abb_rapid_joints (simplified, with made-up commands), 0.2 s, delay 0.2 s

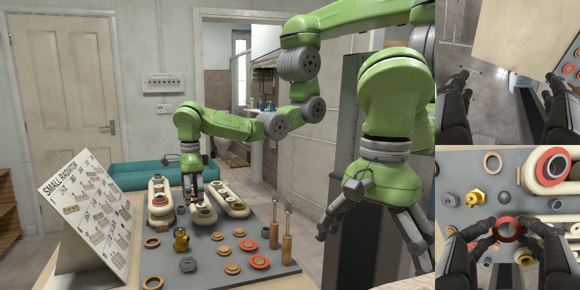R joints 8 -18 80 45 131 134 -127, 495 -253 131, 0 1 -100, -35 -94 -1, 36, tips 19 -27 146, 18 26 146, -18 26 146, -18 -27 146. L joints 8 -27 94 50 69 -158 151, 460 253 210, 0 0 -100, 0 -100 0, 126, tips 18 74 147, 18 -74 147, -18 -74 147, -18 74 147. Torso joints 836. Base. Camera 849 405 458, -55 -81 -21, -82 57 -2
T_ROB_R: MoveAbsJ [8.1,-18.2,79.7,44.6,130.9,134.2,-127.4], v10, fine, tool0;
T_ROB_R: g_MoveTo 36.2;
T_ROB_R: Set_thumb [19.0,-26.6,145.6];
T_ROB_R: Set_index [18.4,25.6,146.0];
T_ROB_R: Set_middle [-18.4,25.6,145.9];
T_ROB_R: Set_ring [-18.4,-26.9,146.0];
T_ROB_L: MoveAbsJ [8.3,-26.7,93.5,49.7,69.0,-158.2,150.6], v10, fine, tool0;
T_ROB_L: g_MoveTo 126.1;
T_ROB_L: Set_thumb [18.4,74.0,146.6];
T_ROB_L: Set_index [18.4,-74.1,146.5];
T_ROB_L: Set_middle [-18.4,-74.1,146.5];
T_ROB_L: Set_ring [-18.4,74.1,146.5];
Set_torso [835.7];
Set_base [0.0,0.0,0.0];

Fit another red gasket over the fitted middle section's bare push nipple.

T_ROB_R: MoveAbsJ [23.6,-10.2,81.0,35.5,129.8,135.0,-143.6], v400, fine, tool0;
T_ROB_R: g_MoveTo 21.7;
T_ROB_R: Set_thumb [18.7,-20.8,144.2];
T_ROB_R: Set_index [18.4,13.7,142.9];
T_ROB_R: Set_middle [-18.4,14.3,142.8];
T_ROB_R: Set_ring [-18.4,-14.0,142.7];
T_ROB_L: MoveAbsJ [8.2,-26.7,93.5,49.8,68.9,-158.2,150.6], v10, fine, tool0;
Set_base [-0.2,-0.2,0.0];
